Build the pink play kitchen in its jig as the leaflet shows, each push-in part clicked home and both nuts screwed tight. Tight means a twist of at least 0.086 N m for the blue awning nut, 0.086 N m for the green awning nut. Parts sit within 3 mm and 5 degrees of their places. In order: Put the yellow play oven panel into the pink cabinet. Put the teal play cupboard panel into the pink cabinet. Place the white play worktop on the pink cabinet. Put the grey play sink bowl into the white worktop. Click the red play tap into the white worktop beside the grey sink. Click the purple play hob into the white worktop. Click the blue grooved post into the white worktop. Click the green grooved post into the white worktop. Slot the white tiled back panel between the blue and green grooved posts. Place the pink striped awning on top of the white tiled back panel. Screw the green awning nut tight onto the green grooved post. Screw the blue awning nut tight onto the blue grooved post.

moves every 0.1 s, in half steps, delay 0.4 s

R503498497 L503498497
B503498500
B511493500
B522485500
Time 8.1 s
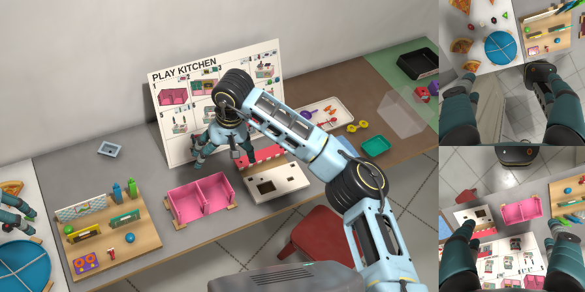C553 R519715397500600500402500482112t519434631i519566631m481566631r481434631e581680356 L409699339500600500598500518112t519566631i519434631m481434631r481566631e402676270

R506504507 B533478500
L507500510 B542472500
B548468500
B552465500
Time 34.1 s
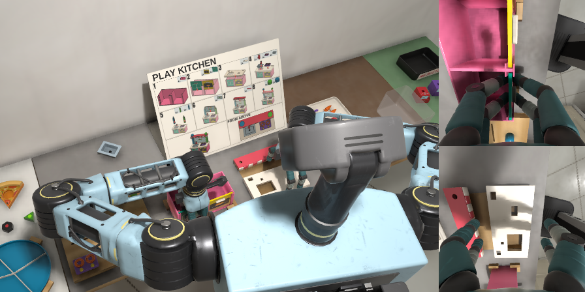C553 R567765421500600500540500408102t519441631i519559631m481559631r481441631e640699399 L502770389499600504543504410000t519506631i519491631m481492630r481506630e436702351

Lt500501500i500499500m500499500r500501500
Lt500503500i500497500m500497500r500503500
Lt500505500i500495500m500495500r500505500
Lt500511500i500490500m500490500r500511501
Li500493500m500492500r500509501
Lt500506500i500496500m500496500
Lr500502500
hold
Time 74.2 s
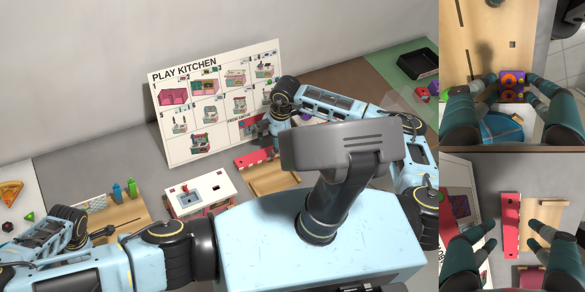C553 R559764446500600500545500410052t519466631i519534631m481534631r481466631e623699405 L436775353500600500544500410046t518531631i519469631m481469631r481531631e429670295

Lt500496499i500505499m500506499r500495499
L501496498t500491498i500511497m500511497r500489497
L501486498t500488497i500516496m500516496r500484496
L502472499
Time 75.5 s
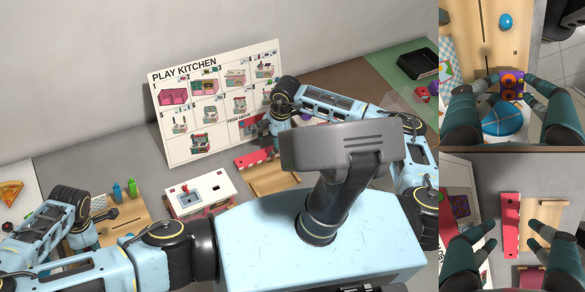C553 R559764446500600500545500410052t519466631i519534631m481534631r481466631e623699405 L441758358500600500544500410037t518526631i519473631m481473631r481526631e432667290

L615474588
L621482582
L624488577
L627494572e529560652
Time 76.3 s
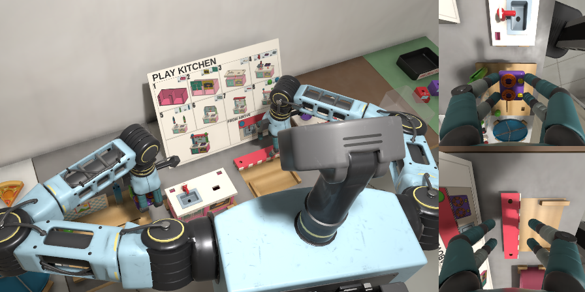C553 R559764446500600500545500410052t519466631i519534631m481534631r481466631e623699405 L475746386500600499544500410037t518526631i519473631m481473631r481526631e425686325

L634524545
L617530537
L594532529
L561530518
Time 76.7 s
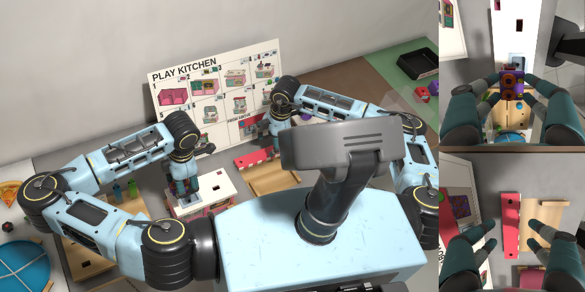C553 R559764446500600500545500410052t519466631i519534631m481534631r481466631e623699405 L496747397500600499545500411037t518526631i519473631m481473631r481526631e433694350

L534526509501500498500
L515520502
L504514499
hold
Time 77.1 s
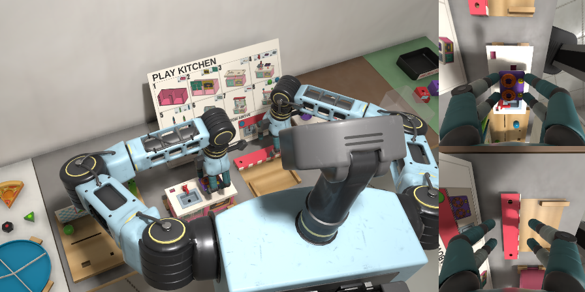C553 R560764446500600500545500410052t519466631i519534631m481534631r481466631e623699405 L515751404499600499545500411037t518526631i519473631m481473631r481526631e447700366

L499504498
hold
hold
hold
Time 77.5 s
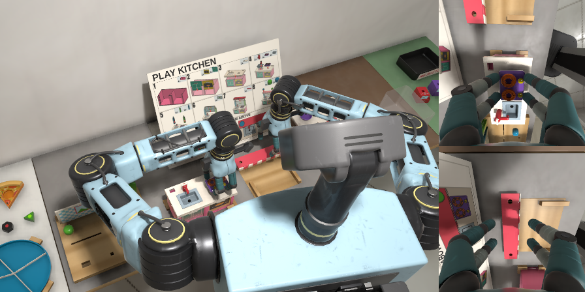C553 R560764446500600500545500410052t519466631i519534631m481534631r481466631e623699405 L518755404500600500545500411037t518526631i519473631m481473631r481526631e451703368

hold
hold
L499500498
L497500497
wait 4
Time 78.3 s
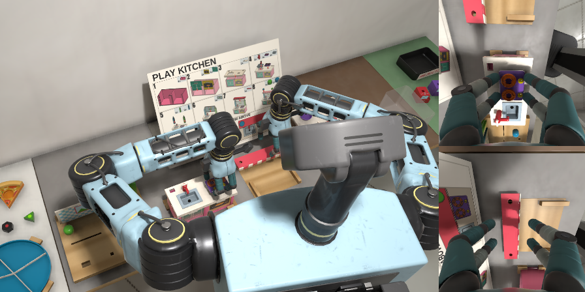C553 R560764446500600500545500410052t519466631i519534631m481534631r481466631e623699405 L518755404500600500545500411037t518526631i519473631m481473631r481526631e451703368

L501502498
L501506498
L501510498502500501500e501496502
L501512498
L501512498
L501510498
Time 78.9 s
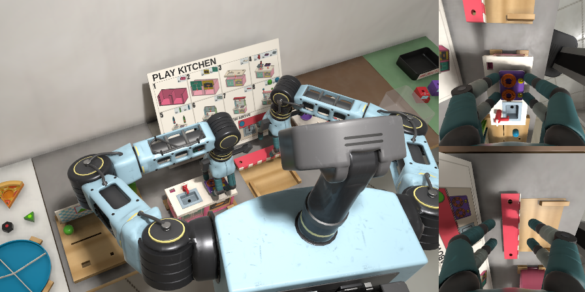C553 R560764446500600500545500410052t519466631i519534631m481534631r481466631e623699405 L518755404500600500545500411037t518526631i519473631m481473631r481526631e450703368

L501510498
L499510498
L499512498
L499512498
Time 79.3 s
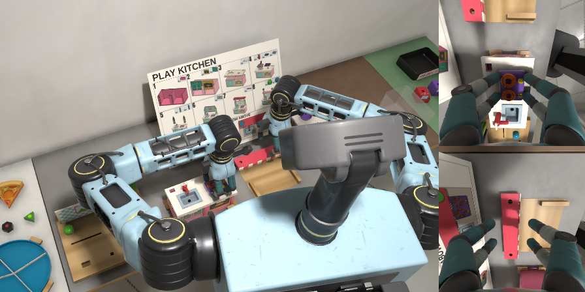C553 R560764446500600500545500410052t519466631i519534631m481534631r481466631e623699405 L518757404500600501545501411037t518526631i519473631m481473631r481526631e451703368

L499512498
L499500498
hold
hold
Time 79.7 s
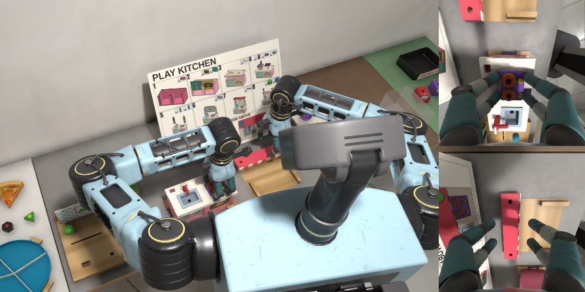C553 R560764446500600500545500410052t519466631i519534631m481534631r481466631e623699405 L518759404500600501545501411037t518526631i519473631m481473631r481526631e451703367

hold
hold
hold
Lm500515496r500487497
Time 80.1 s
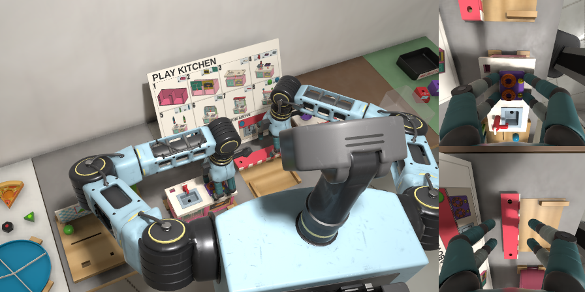C553 R560764446500600500545500410052t519466631i519534631m481534631r481466631e623699405 L518759404500600501545501411037t519526631i519473631m481473631r481526631e451704367

Lt500496499i500507498m500507498r500494498
Lt500501500i500499500m500499500r500501500
Lt500502500i500497500m500497500r500502500
Lt500504500i500496500m500496500r500504500
Lt500508500i500493500m500493500r500507500
Lt500508500r500508500
Lt500508500i500496500r500508500
Lr500507500
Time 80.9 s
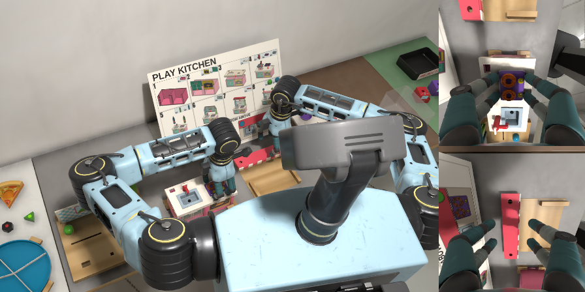C553 R560764446500600500545500410052t519466631i519534631m481534631r481466631e623699405 L518759404500600501545501411041t518528631i519471631m481471631r481528631e451704367

L499488498t500501500r500504500
L498472499t500498500r500499500
L482454497498500501500
L458442493497500503500i500501500m500501500r500499500
